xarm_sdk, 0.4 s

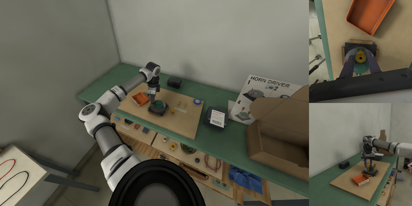R 785 42 882, 0 1 -100, 100 -9 0, 34. Base. Camera 249 4 1432, 67 3 -74, 5 -100 0
arm.set_servo_cartesian([784.9, 41.9, 882.0, -179.8, -0.7, 84.9])
arm.set_gripper_position(260)
base.move(0.0, 0.0, 0.0)

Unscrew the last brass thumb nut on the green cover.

arm.set_servo_cartesian([785.2, 42.7, 882.3, -179.4, -0.2, 28.3])
